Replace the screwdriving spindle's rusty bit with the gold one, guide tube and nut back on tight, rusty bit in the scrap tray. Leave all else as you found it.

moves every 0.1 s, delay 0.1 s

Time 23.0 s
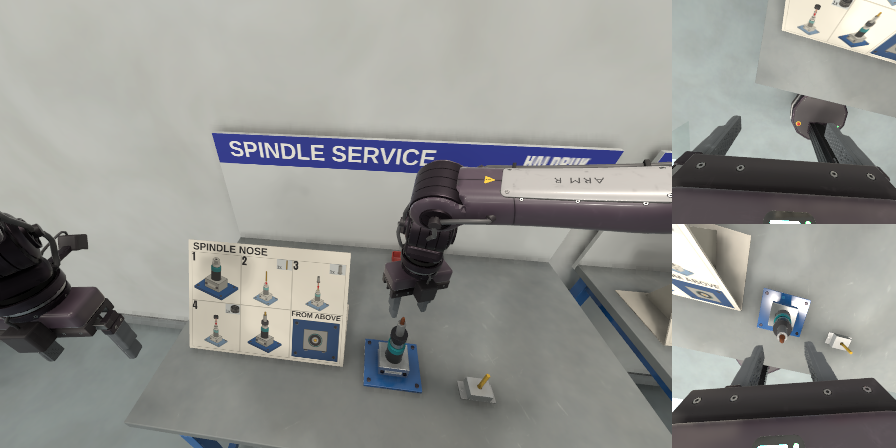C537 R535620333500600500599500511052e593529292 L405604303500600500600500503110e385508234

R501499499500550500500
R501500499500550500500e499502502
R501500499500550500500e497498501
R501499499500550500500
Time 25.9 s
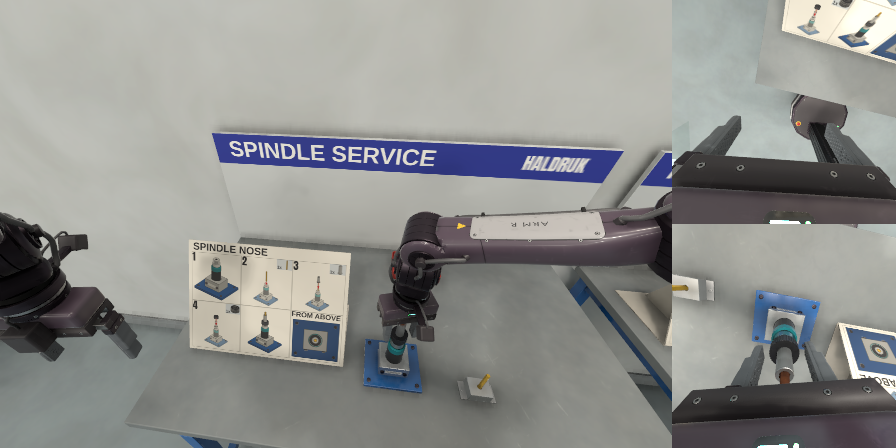C537 R535644333500600500401500486052e591542297 L405604303500600500600500503110e385508234

R501500498500500500460
hold
hold
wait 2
R501500499500478500500
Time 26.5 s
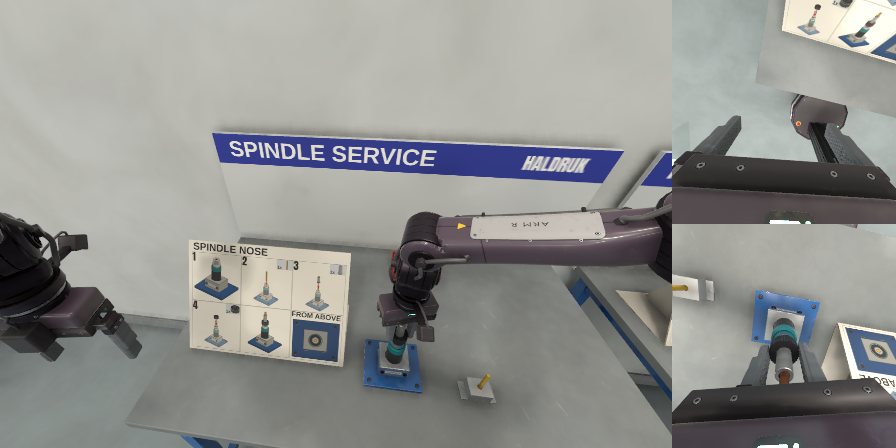C537 R535644333500600500401500486037e591542297 L405604303500600500600500503110e385508234

R501499499500455500500
R501499499500449500500e493488501
R501499499500449500500
R501500499500448500500
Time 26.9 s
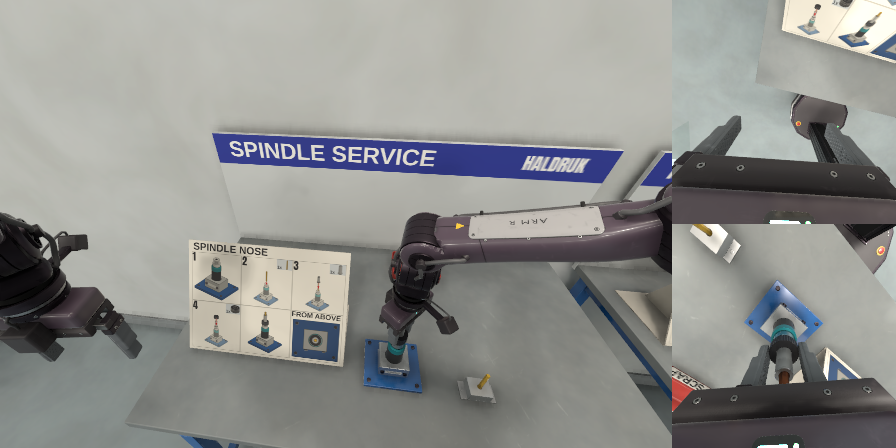C537 R535644333500600500428500430037e590539297 L405604303500600500600500503110e385508234

R501499499501448500500e497498501
R501499499501449500500
R501499499501449500500e499502501
R501499499501448500500
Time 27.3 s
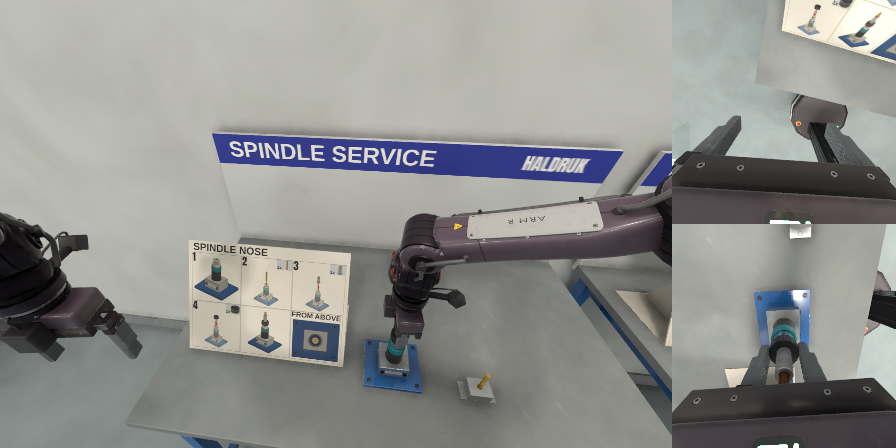C537 R535644333500600499500499400037e588536297 L405604303500600500600500503110e385508234

R501499499501448500500e499502501
R501499499501448500500
R501499499500448500500e498500501
R501499499500449500500
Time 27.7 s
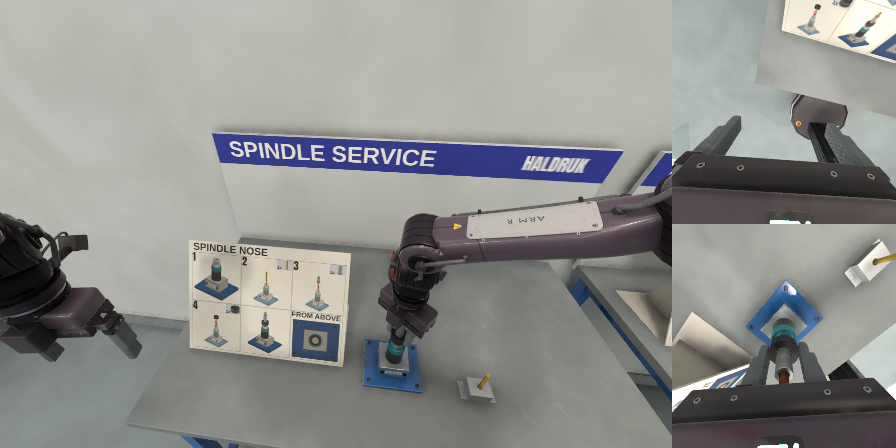C537 R535644333500600500572500431037e588536298 L405604303500600500600500503110e385508234

R501499499500449501500e502503500
R501499499500448500500
R501499499500448500500e500499500
R501499499500448501500e502503500
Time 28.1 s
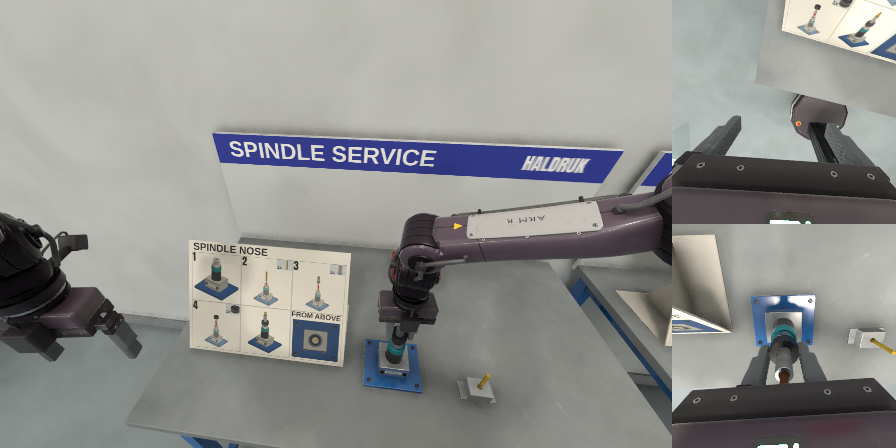C537 R535644333500600500600500504037e588536298 L405604303500600500600500503110e385508234

R501499499500449501500
R501499499500449500500e500502501
R501499499500448500500
R501499499500448501500e500501500
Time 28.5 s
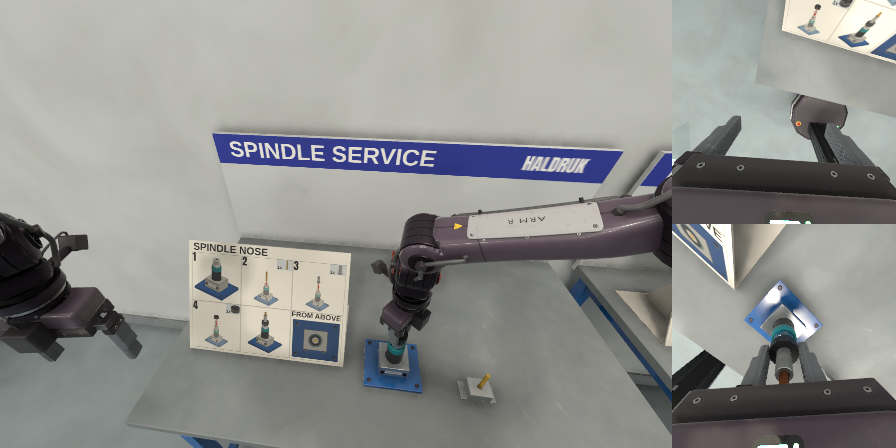C537 R535644333500600500567500574037e588537297 L405604303500600500600500503110e385508234

R501499499500449500500
R501499499500449500500e500503501
R501500499500448500500
R501500499500448500500e499501501
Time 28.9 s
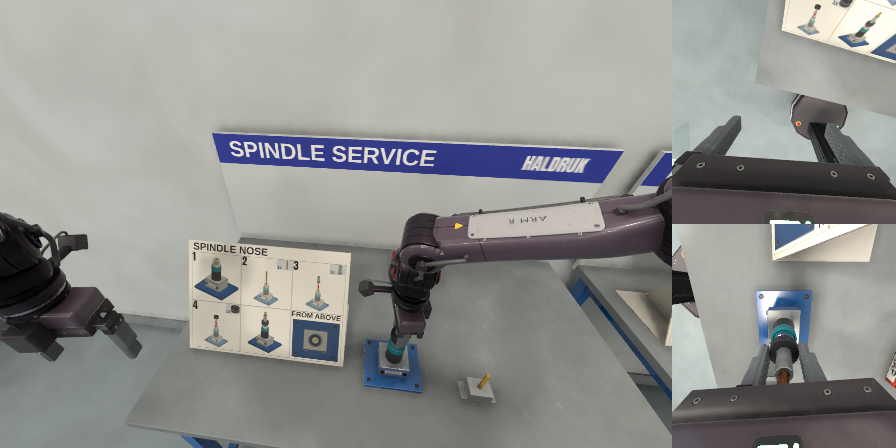C537 R535644333500600500494500600037e589537297 L405604303500600500600500503110e385508234

R501500499500452500500
R501500499500471500500e499501501
R501500499500490500500
hold
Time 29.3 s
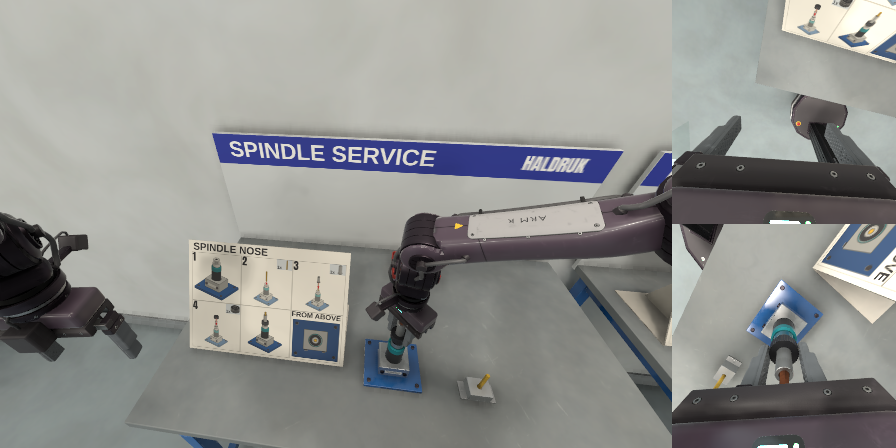C537 R535644333500600500442500581037e588536297 L405604303500600500600500503110e385508234

hold
R501500499500500500515
R501500499500500500508
hold
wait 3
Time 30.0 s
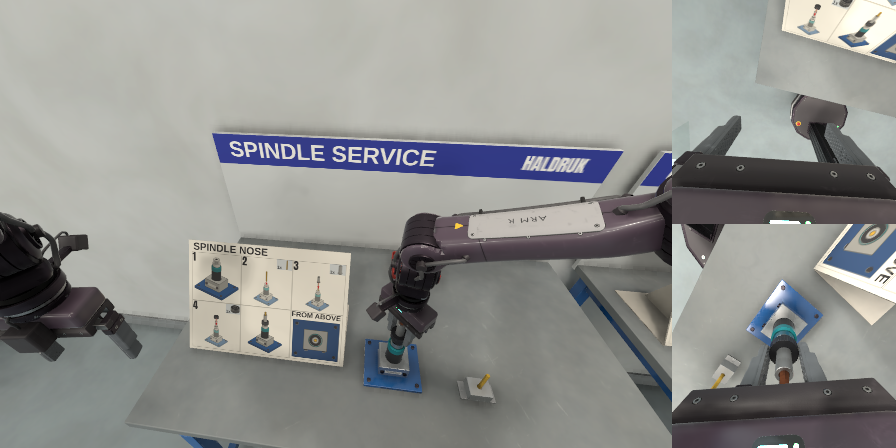C537 R535644333500600500441500581043e589536297 L405604303500600500600500503110e385508234

hold
hold
R501499498500504500500
R501499499500523500500
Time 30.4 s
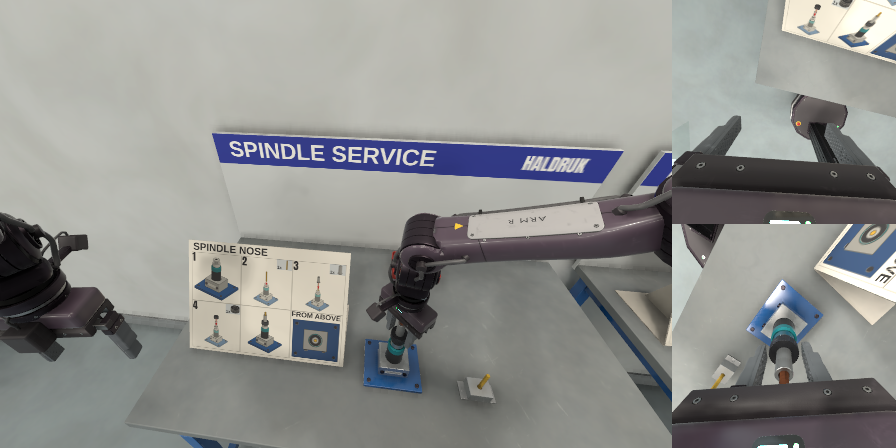C537 R535644333500600500442500581045e588536297 L405604303500600500600500503110e385508234

R501499499500544500500
R501500499500552500500
R501500499500553500500
R501500499500554500500
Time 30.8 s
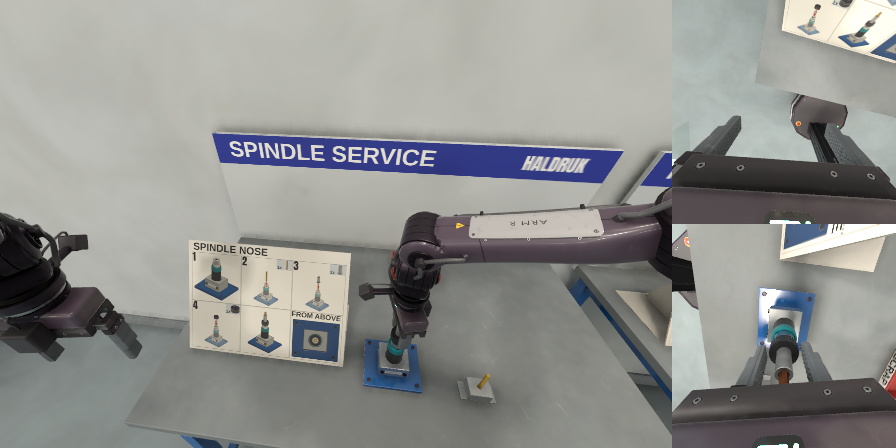C537 R535644333500600499503501600045e590540297 L405604303500600500600500503110e385508234

R501499499501554500500e504510500
R500499499501554500500
R500499499500554501500
R501500499500554500500e503508500
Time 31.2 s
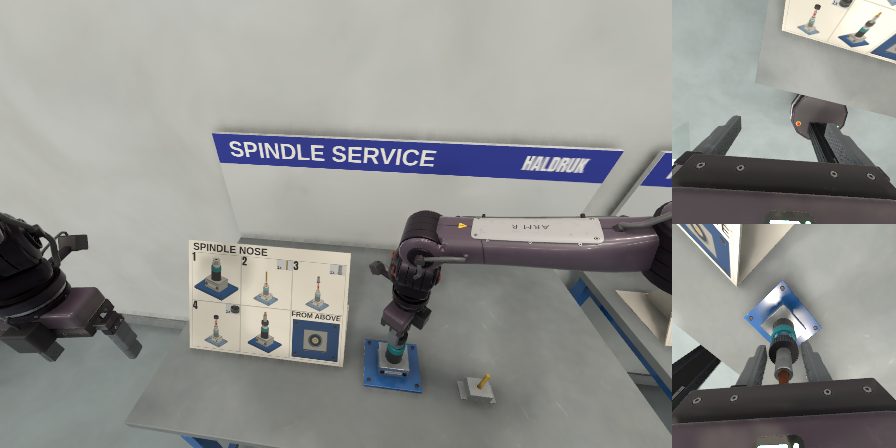C537 R535644333500600500577500564045e592545297 L405604303500600500600500503110e385508234

R501500499500554500500e499503501
R501500498500554500500e498499501
R501499499500554500500
R500499499500553500500e499500501
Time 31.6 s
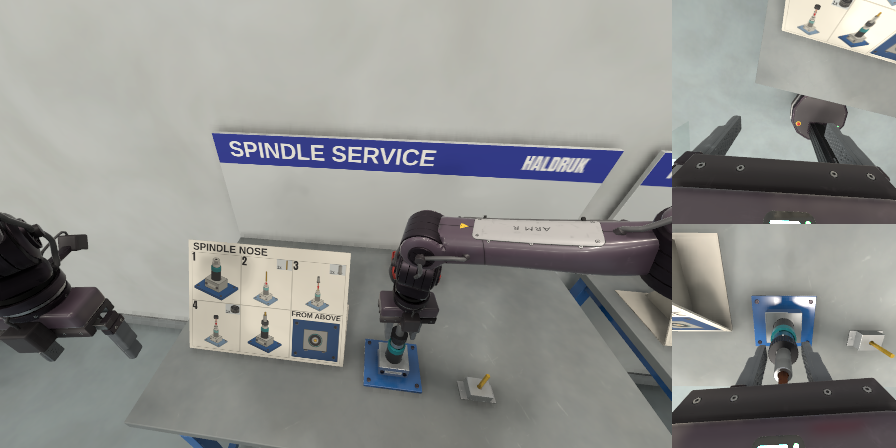C537 R535644333500600500599500486045e593547297 L405604303500600500600500503110e385508234

R501500499500553500500e498497501
R501499499500554500500
R501500498500554500500e498500501
R501500499500554500500
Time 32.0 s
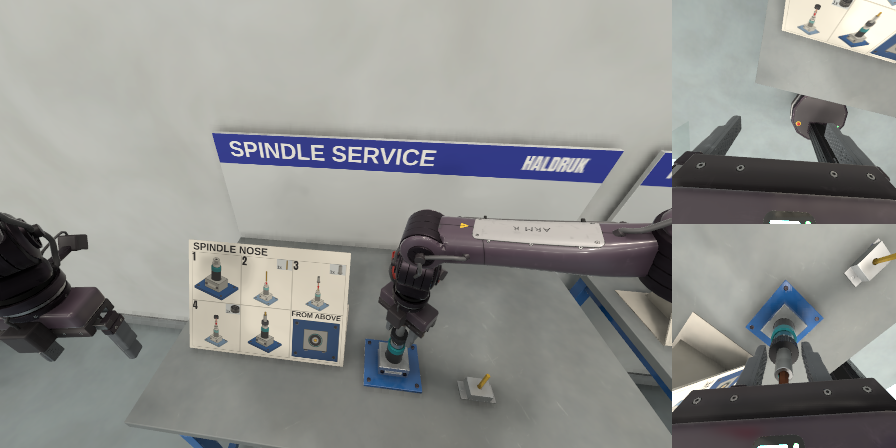C537 R535644333500600500556500417045e594548297 L405604303500600500600500503110e385508234

R500499499500554500500e500503501
R501500498500554500500e498497501
R500499499500553500500
R501499499500554500500e498500501
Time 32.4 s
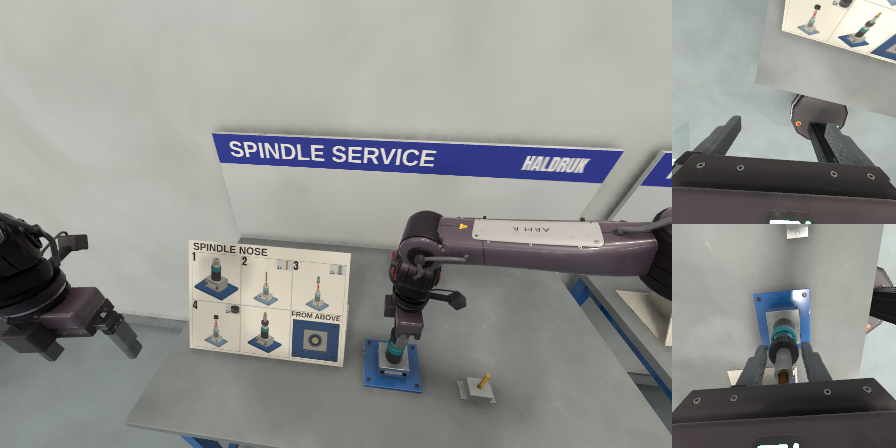C537 R535644333500600500477500403045e593547297 L405604303500600500600500503110e385508234

R501499499500554501500e497497501
R500499499500553501500
R501500498500550500500e499501501
R502500499500531500500e497494501
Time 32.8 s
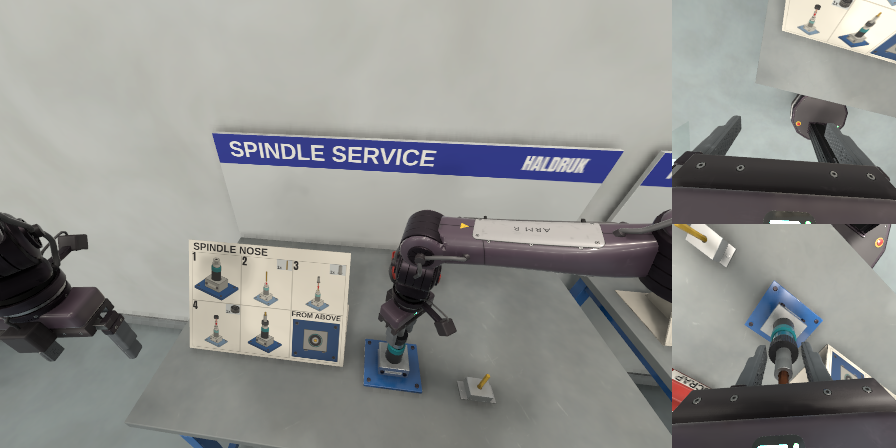C537 R535644333500600500413500451045e594548297 L405604303500600500600500503110e385508234

R501499500500510500500
hold
R500499499500500500460
R500499499500500500460
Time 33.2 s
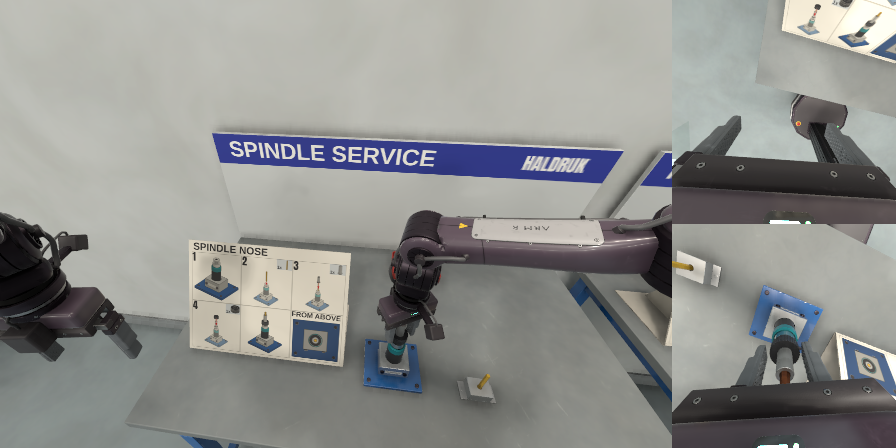C537 R535644333500600500405500468045e593546297 L405604303500600500600500503110e385508234

R501499499500500500460
hold
R501500499500500500462
hold
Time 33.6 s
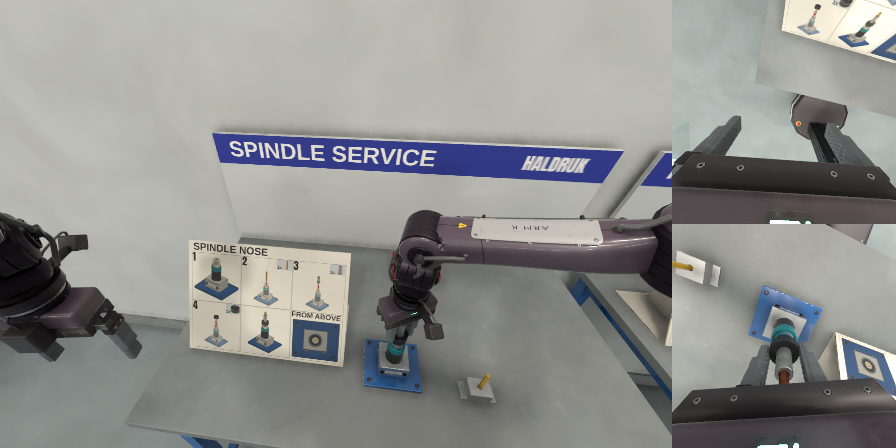C537 R535644333500600500405500468037e593546297 L405604303500600500600500503110e385508234

R501500499500496500500
R501500499500476500500
R501499499500456500500
R501499499500448500500e495489501
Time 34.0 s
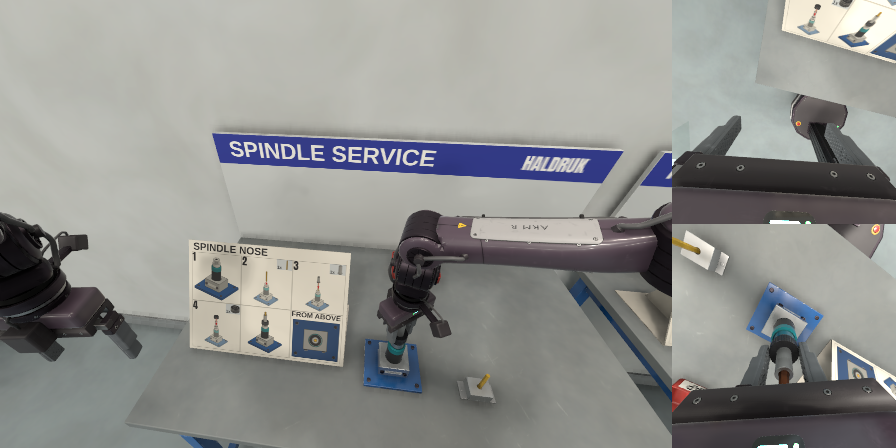C537 R535644333500600500417500445037e593546297 L405604303500600500600500503110e385508234

R501499499500446500500
R501499499500446500500
R501499499500446500500e493489501
R502500499500446500500
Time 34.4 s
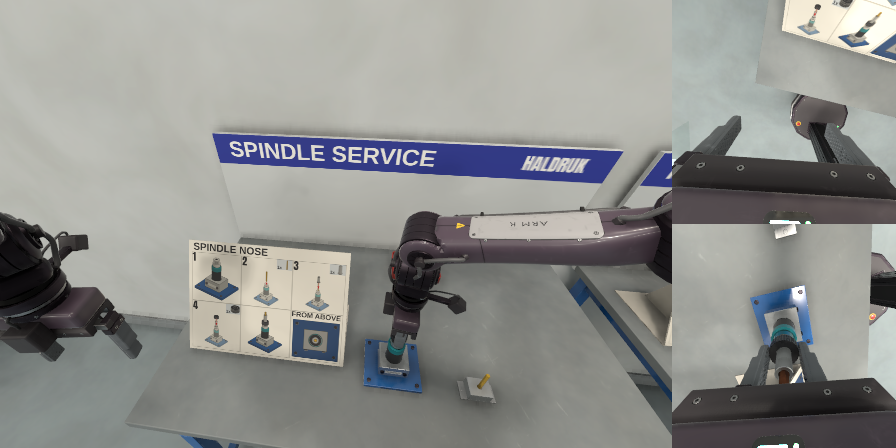C537 R534644333500600500484500401037e591542298 L405604303500600500600500503110e385508234

R502500499500447500500e494488500
R502500499500447500500
R502500499500446500500e497498501
R501500499500446500500
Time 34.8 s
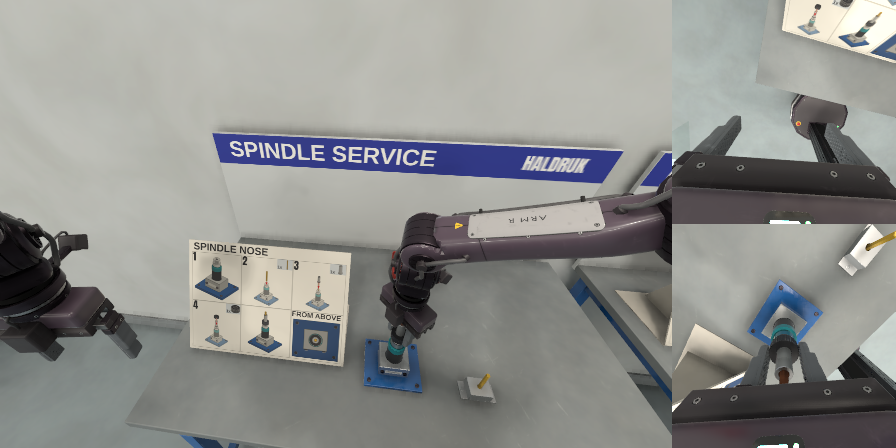C537 R535643333500600500562500422037e589536298 L405604303500600500600500503110e385508234

R501499499500446500500e500502501
R501500499500446500500
R501499499500446500500e500503501
R501500499501446500500
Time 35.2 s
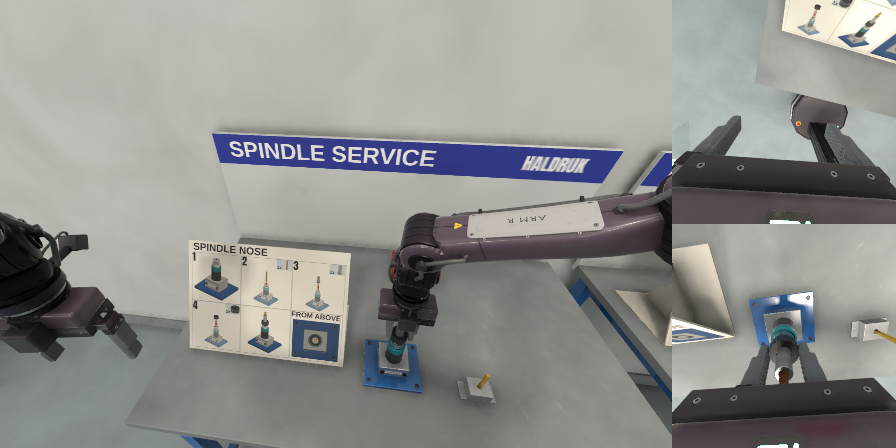C537 R534644333500600500600500494037e588536297 L405604303500600500600500503110e385508234

R501499499501446500500e498501501
R501500499500446500500
R501499499500446500500e499502501
R501500499500446500500
